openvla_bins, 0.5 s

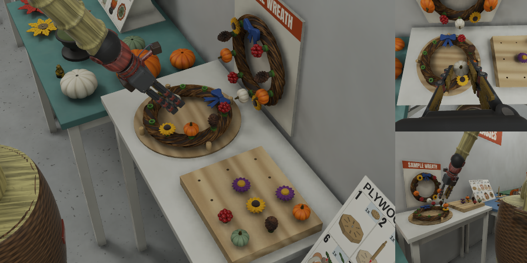R -73 -87 1582, 54 41 73, 45 60 -67, 41. Base. Camera 1151, -3 -72 -69

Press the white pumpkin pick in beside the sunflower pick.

82 122 154 128 109 110 62 128 128 128
